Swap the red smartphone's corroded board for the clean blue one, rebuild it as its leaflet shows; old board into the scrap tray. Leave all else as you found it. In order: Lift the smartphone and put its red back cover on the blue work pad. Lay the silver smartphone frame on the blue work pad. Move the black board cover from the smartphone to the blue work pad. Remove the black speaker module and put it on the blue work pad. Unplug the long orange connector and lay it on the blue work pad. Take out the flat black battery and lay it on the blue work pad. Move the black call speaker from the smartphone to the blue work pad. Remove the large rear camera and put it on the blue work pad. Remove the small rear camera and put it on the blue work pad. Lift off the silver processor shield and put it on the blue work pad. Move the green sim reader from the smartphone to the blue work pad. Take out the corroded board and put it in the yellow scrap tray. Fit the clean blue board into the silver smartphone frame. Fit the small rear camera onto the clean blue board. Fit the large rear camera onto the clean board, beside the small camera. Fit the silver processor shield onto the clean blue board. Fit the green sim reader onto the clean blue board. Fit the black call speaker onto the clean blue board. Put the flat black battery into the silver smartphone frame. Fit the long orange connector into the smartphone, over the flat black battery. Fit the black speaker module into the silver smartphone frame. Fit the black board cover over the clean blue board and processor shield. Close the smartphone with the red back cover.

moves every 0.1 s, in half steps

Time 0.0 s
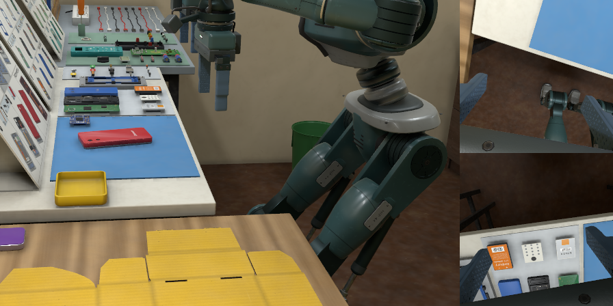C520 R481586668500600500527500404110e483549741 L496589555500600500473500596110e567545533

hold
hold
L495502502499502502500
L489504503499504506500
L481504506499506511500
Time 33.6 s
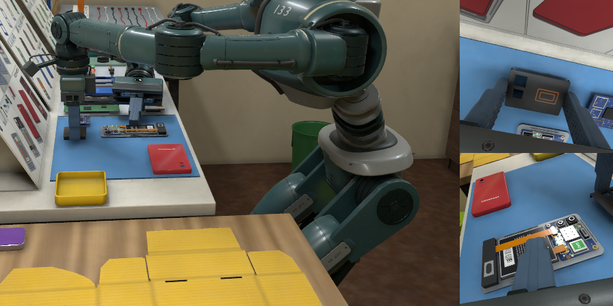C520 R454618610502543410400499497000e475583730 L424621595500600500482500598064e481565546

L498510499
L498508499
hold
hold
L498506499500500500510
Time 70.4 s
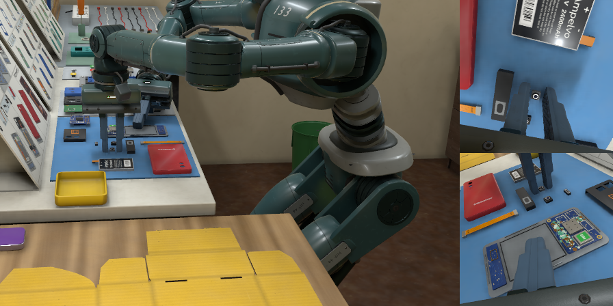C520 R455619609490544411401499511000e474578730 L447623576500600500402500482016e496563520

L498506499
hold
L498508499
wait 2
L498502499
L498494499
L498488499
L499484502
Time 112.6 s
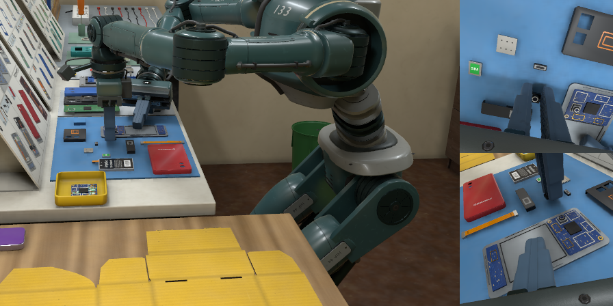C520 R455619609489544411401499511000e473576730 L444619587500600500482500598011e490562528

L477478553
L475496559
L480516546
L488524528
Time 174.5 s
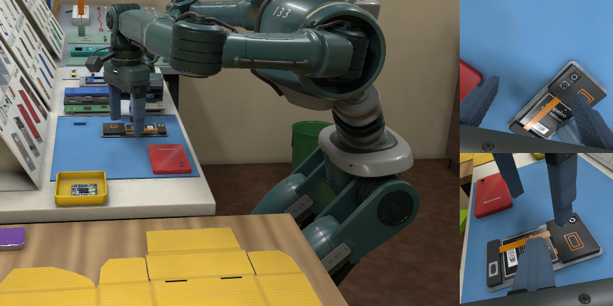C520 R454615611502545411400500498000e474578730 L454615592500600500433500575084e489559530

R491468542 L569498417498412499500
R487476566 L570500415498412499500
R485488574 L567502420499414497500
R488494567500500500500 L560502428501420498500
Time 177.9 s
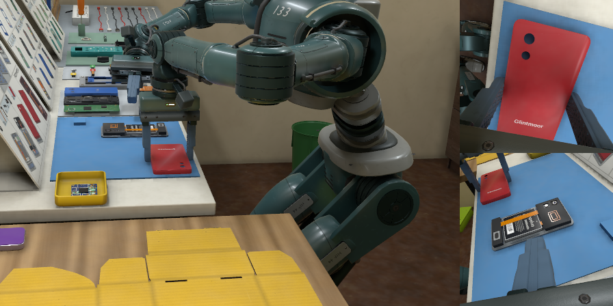C520 R451610628502545411400500498000e486577743 L476623566501600500402501481071e515562504

L500494500
L497486507500512500500
L490478518500534500500
L480474535502552501500
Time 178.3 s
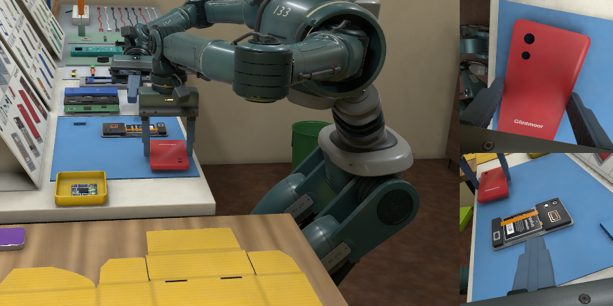C520 R451610628502545411400500498000e486577743 L475621567501600500401501488071e514561505

L471478553502564501500e449486537
L463484569500574500500e434484552
L456488581499582502500
L453494589502586501500
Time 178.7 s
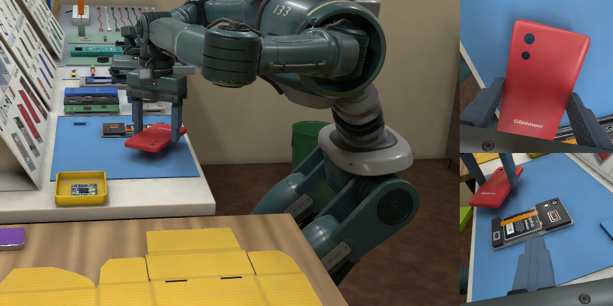C520 R450610628502545411400500498000e485577743 L467616582500600499410501544071e501559515

L451500592502588501500
L454504587502586501500
L459506578502580501500
L468512563502570501500
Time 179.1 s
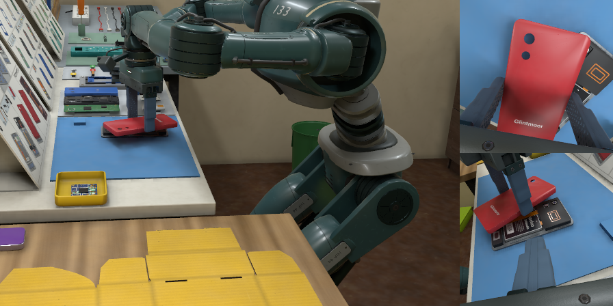C520 R450610628502545411400500498000e485577743 L458616600501600500453501588071e488560532

L476520546501560503500
L483518530501544503500
hold
hold
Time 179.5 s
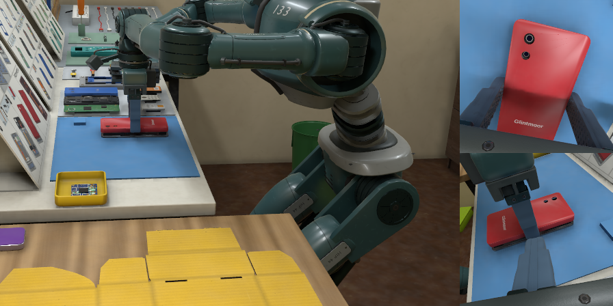C520 R450610628502545411400500498000e485577743 L454619607500600500483500599071e484562539

L501500498500500500500
hold
hold
L500504500
L500508500
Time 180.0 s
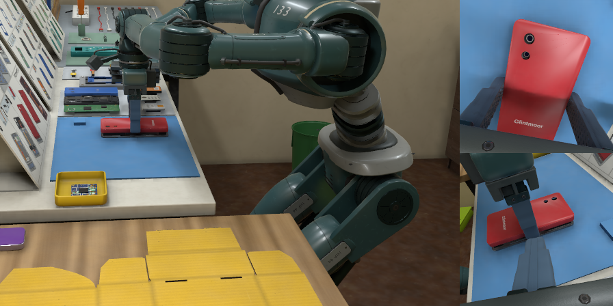C520 R451610628502545411400500498000e486577743 L454620607500600500483500599071e484563539

L500510500
L500508500
L500508500
L500508500
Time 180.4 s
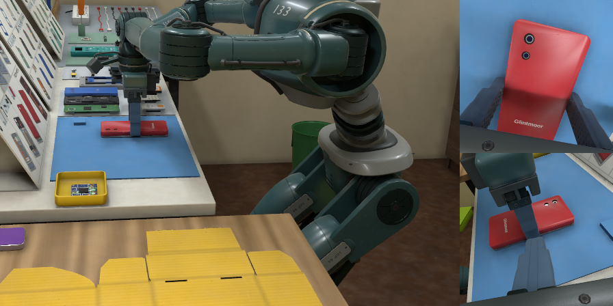C520 R451610628502545411400500498000e486577743 L454621607500600500483500599071e484563539

L500514500
L500520500
L500526500
L500532500
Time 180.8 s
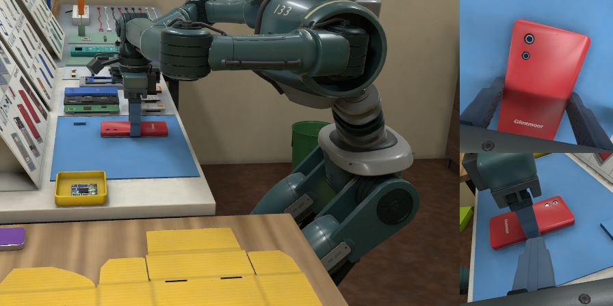C520 R451610628502545411400500498000e486577743 L454622607499600499483501599071e484564539

hold
L500528500
L500516500e502502496
L500504500e501496498
L500494500e502496496
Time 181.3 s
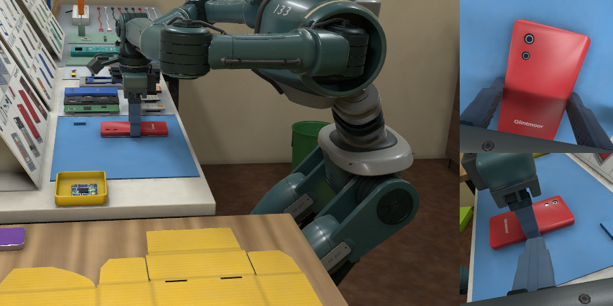C520 R451610628502545411400500498000e486577743 L454622607499600499483501599071e484563539

L500488500e501494498
L500488500e501494498
Le502494501
Re498502499
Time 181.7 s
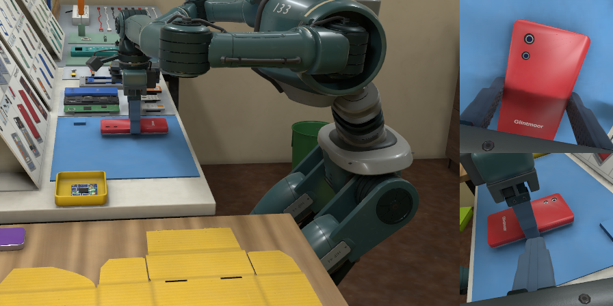C520 R451610628502545411400500498000e485577743 L454620607500600500483500599071e484562539

hold
L500496500
hold
hold
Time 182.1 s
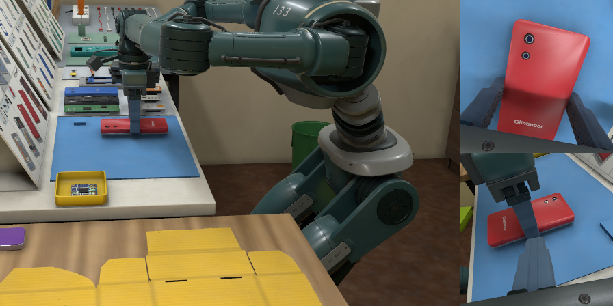C520 R451610628502545411400500498000e485576743 L454620607500600500483500599071e484561539

R501498503500500500540 L499498497500498500500
R509490510500500500540 L493488486500492500500
R518478519500500500540 L485478469500486500500
R527466529500500500540 L474482449500480500500
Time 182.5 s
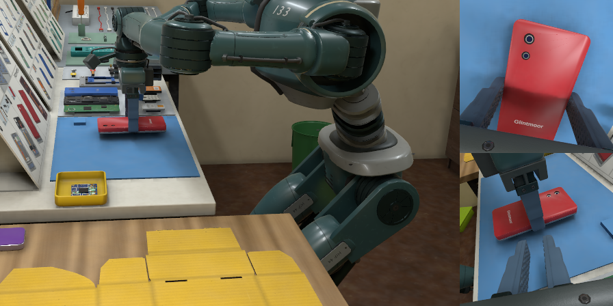C520 R452608630502545411400500498022e488575745 L452618604500600500478500598071e485560537

R532458536500500500538 L467494435500478500500
R530462532 L470510443500478500500
R523472523500500500500 L478522460500482500500
R512486512 L487522479500490500500
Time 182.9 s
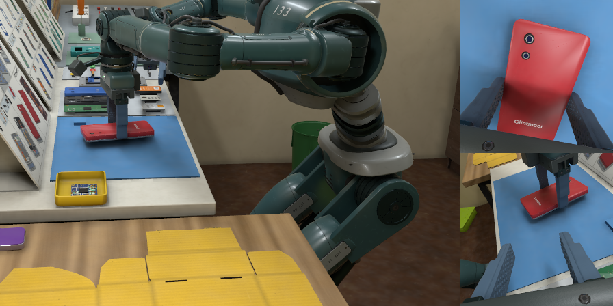C520 R458600637501546411400500498058e496572750 L447619592500600500463500593071e488561531

L495516491
L500510500
L502508501
hold
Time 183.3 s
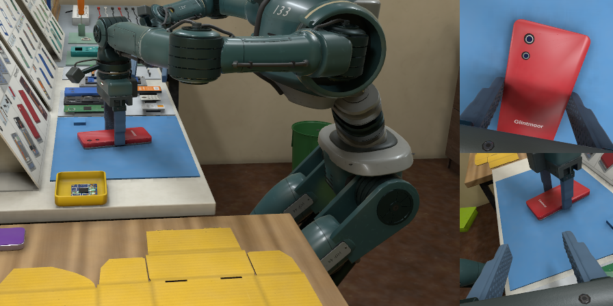C520 R459599637502545411400500498060e496571751 L446621591500600500462500592071e488563530

hold
L502504501501500498515
hold
hold
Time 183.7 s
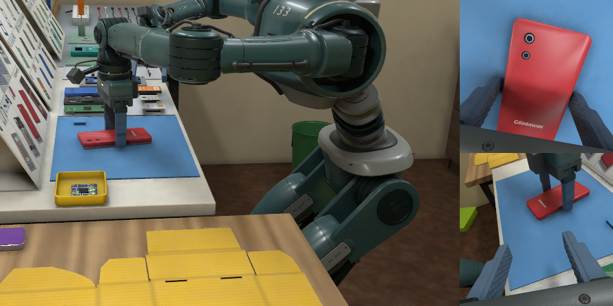C520 R459599637502545411400500498060e496572751 L446622591500600500462500592085e488563530

hold
hold
L500496500
L500492500
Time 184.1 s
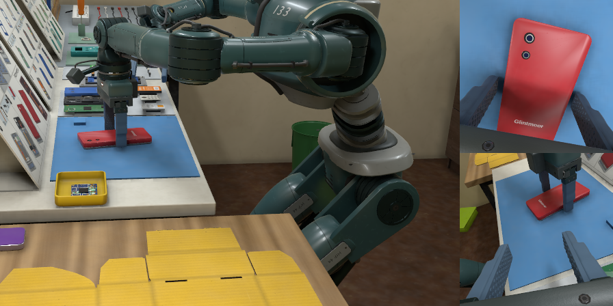C520 R459599637502545411400500498060e496572751 L446621591500600500462500592086e488563530

L500484500
L500476500500500500504
L503462499
L509448493
